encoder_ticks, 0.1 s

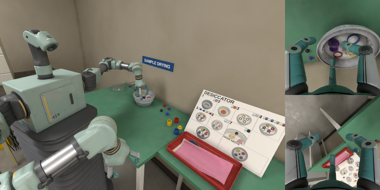R joints 86 30 -76 101 -113 97 132, 489 -30 136, -1 39 -92, 0 92 39, 80, tips 0 -48 147, 41 24 147, -42 24 147. L joints 84 117 -82 119 -123 98 147, 221 604 99, 15 11 -98, -98 11 -14, 72, tips 0 35 147, 49 -28 147, -36 -20 147. Torso joints 345. Base. Camera 725 -332 616, -42 79 -44, 87 48 3
3030,2385,1183,3202,768,3147,3548,80,0,-48,147,41,24,147,-42,24,147,3001,3377,1111,3399,644,3165,3715,72,0,35,147,49,-28,147,-36,-20,147,345,0,0,2048

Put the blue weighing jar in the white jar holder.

3030,2385,1183,3201,768,3147,3547,80,0,-49,147,42,24,147,-42,24,147,2954,3351,1193,3371,660,3241,3641,73,0,35,147,49,-28,147,-37,-21,147,345,0,0,2048
